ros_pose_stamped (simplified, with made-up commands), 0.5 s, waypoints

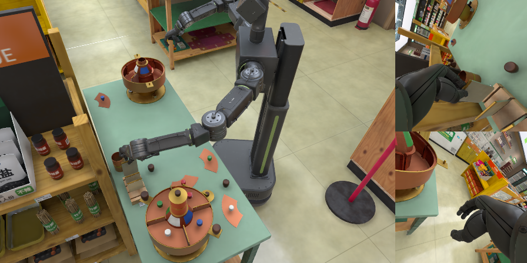R 511 -360 173, 0 -1 -100, 98 -20 0, 34, tips 12 16 104, 20 62 105, 5 63 106, -8 34 56, -18 32 50. L 583 521 141, 27 15 -95, -49 87 0, 0, tips 13 -34 104, 20 -43 106, 5 -43 105, -8 -35 48, -18 -34 44. Base. Camera 246 1269 1170, 4 -68 -74, -100 -7 1
right_pose: {position: {x: 0.5108, y: -0.3597, z: 0.1734}, orientation: {x: 0.776, y: 0.631, z: -0.003, w: 0.002}}
right_gripper: {position: 0.0336}
right_thumb: {thumb_x: 0.0120, thumb_y: 0.0161, thumb_z: 0.1042}
right_index: {index_x: 0.0201, index_y: 0.0620, index_z: 0.1054}
right_middle: {middle_x: 0.0051, middle_y: 0.0625, middle_z: 0.1055}
right_ring: {ring_x: -0.0082, ring_y: 0.0341, ring_z: 0.0557}
right_little: {little_x: -0.0176, little_y: 0.0323, little_z: 0.0498}
left_pose: {position: {x: 0.5829, y: 0.5205, z: 0.1406}, orientation: {x: -0.249, y: 0.955, z: 0.041, w: 0.154}}
left_gripper: {position: 0.0000}
left_thumb: {thumb_x: 0.0129, thumb_y: -0.0341, thumb_z: 0.1037}
left_index: {index_x: 0.0203, index_y: -0.0427, index_z: 0.1057}
left_middle: {middle_x: 0.0053, middle_y: -0.0432, middle_z: 0.1047}
left_ring: {ring_x: -0.0081, ring_y: -0.0345, ring_z: 0.0478}
left_little: {little_x: -0.0180, little_y: -0.0335, little_z: 0.0436}
base: {forward: 0.0000, left: 0.0000, turn_left: 0.000}

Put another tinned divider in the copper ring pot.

right_pose: {position: {x: 0.5108, y: -0.3599, z: 0.1732}, orientation: {x: 0.776, y: 0.631, z: -0.003, w: 0.002}}
right_thumb: {thumb_x: 0.0119, thumb_y: 0.0162, thumb_z: 0.1042}
right_index: {index_x: 0.0200, index_y: 0.0619, index_z: 0.1056}
right_little: {little_x: -0.0176, little_y: 0.0329, little_z: 0.0493}
left_pose: {position: {x: 0.5770, y: 0.3339, z: 0.2258}, orientation: {x: -0.116, y: 0.981, z: 0.025, w: 0.156}}
left_thumb: {thumb_x: 0.0200, thumb_y: -0.0734, thumb_z: 0.0741}
left_index: {index_x: 0.0124, index_y: -0.0189, index_z: 0.0917}
left_middle: {middle_x: 0.0036, middle_y: -0.0242, middle_z: 0.0905}
left_ring: {ring_x: -0.0082, ring_y: -0.0347, ring_z: 0.0475}
left_little: {little_x: -0.0177, little_y: -0.0336, little_z: 0.0436}
